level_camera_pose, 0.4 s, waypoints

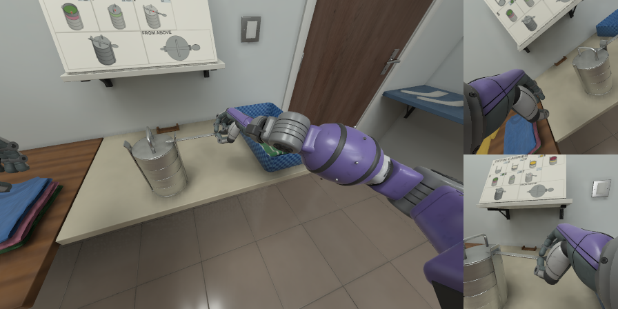R -49 267 388, -71 69 15, -20 -40 89, 0, tips 18 35 106, 19 55 108, 6 44 68, -10 41 60. L -376 199 169, -3 99 14, 24 14 -96, 24, tips 15 -27 125, 21 -66 125, 4 -66 125, -12 -67 121. Base. Head -19 42. Camera 1240, 0 67 74, 100 0 0
R488567347429569515480460589000t500500500i500500500m500500500r500500500 L406550292497599514524514404024t500500500i500500500m500500500r500500500 B500500500 E500500

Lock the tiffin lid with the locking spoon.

R474567343429569515481460590000t500503499i500496498m500500499
